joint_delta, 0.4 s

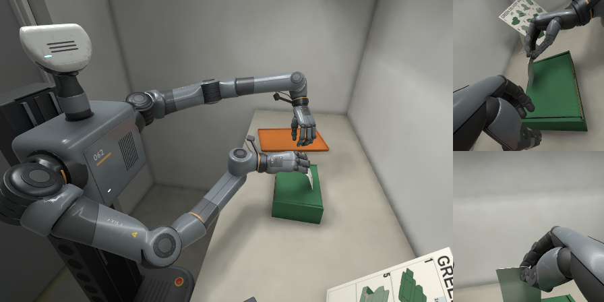R joints 52 3 -59 73 -36 -60 126, 672 193 1025, 69 53 -50, 73 -44 53, 0, tips 17 42 123, 24 54 124, 6 53 125, -13 50 121. L joints 72 64 -54 54 117 -83 -56, 668 369 1015, -7 -4 -100, -46 89 0, 31, tips 17 -23 123, 26 -70 125, 6 -70 125, -15 -70 121. Torso joints 622. Base. Camera 554 -488 1483, -18 83 -53, 98 19 -3

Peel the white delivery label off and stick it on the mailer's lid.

R467509466527472480526500t500507498i500496499m500497499r500500500 L501500500499500499500499t500500500i500500500m500500500r500500500 B500500500
